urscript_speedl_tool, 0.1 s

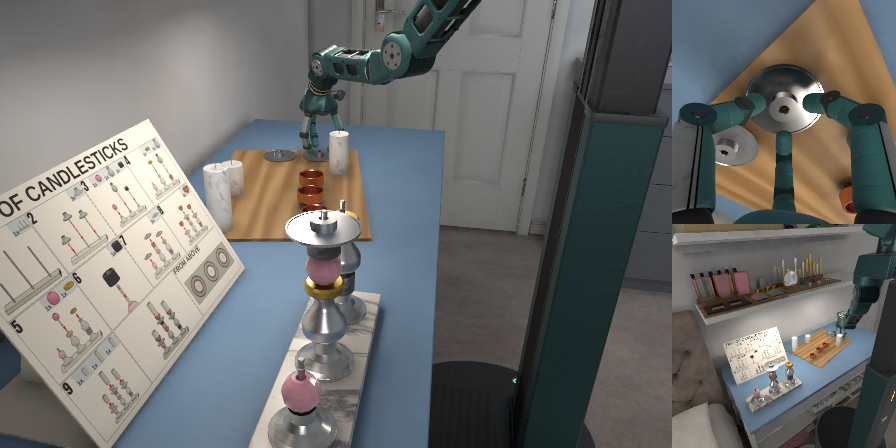R -42 486 1436, 0 100 0, 36 0 -93, 42, tips 0 -29 152, 26 15 152, -25 15 152. Base. Camera 1285, 0 45 89, 100 -1 0

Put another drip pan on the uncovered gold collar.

speedl(in_tool([0.004, -0.004, 0.039, 0.00, 0.00, 0.00]), a=5)
rq_move(195)
set_thumb([0.000, 0.052, -0.001])
set_index([-0.048, -0.025, -0.001])
set_middle([0.048, -0.025, -0.001])
set_base([0.000, 0.000, 0.00])
